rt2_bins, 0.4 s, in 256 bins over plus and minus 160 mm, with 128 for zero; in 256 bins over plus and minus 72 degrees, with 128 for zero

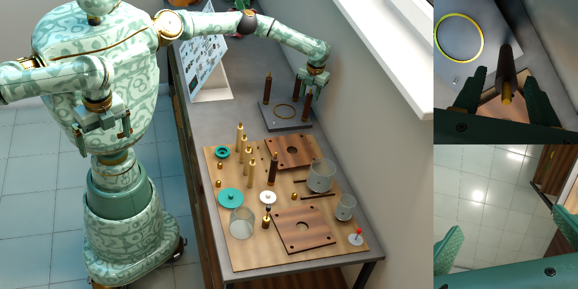R 430 -180 489, 0 0 -100, 0 100 0, 110. L 333 722 157, 0 0 -100, 95 31 0, 46. Base. Camera 1249 -489 1314, -55 45 -70, 61 79 3

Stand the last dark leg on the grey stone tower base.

0 128 128 128 128 128 128 0 132 89 167 128 128 126 148 128 128 128
